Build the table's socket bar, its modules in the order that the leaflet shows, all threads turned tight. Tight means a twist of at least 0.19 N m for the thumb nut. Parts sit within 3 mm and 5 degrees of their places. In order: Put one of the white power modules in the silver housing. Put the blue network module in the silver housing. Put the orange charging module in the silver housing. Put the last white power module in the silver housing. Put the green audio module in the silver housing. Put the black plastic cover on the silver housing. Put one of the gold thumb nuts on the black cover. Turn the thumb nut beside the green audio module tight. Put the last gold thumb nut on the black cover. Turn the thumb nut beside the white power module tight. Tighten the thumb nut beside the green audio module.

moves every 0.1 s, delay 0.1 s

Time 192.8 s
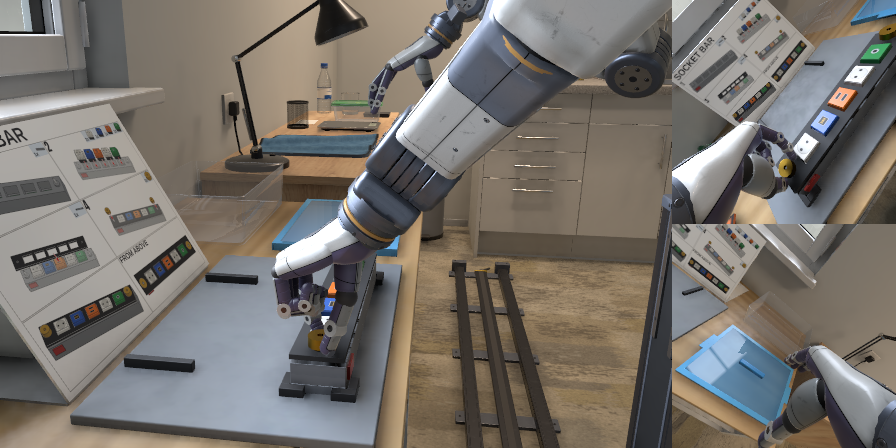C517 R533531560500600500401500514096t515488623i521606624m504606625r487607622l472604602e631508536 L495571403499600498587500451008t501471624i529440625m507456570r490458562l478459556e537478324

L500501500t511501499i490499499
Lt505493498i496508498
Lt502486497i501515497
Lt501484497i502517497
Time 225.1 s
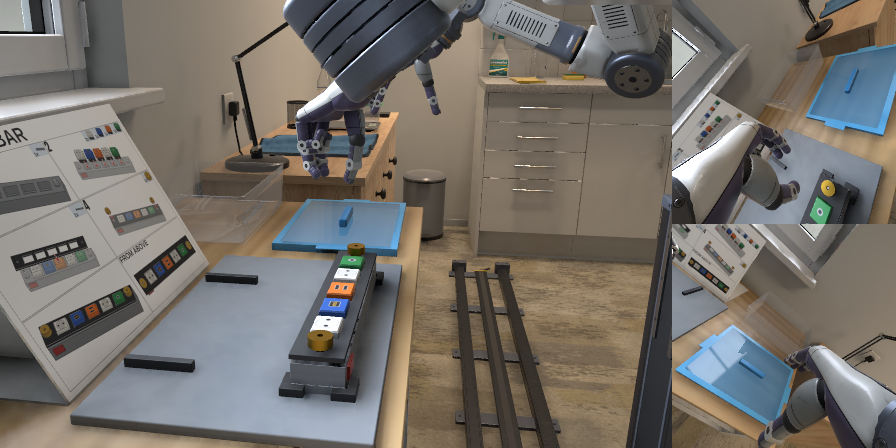C517 R533531560500600500401500514096t515488623i521606624m504606625r487607622l472604602e631508536 L499544477499600500574500432040t515481624i524426625m506425625r490460566l479461560e505494377

done
